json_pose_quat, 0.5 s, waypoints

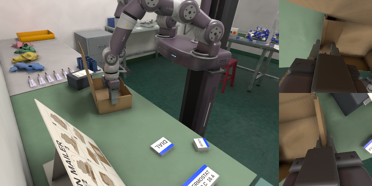R 499 -127 33, 47 0 -88, 0 -100 0, 13. L 508 112 70, 0 -2 -100, 0 -100 2, 36. Base. Camera 678 839 545, -34 -79 -51, -92 38 2
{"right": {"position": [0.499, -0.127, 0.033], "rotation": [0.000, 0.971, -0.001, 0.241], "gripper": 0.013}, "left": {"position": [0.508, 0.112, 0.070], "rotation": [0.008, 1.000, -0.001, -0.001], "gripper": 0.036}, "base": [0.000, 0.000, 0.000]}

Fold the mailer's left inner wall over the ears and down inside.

{"right": {"position": [0.499, -0.126, 0.034], "rotation": [-0.005, 0.970, -0.003, 0.243], "gripper": 0.008}, "left": {"position": [0.503, 0.116, 0.054], "rotation": [0.025, 0.988, 0.003, 0.150], "gripper": 0.032}}
